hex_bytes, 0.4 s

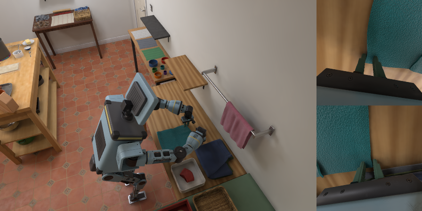R 275 1574 965, -6 100 -1, 94 6 33, 22. L 200 1574 1195, -6 100 -2, -94 -7 -34, 21. Base. Camera 2349, -3 73 68, 100 4 0

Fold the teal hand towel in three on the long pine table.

8057CA8087F68057F5E8380383C7FD807807802E85800800800
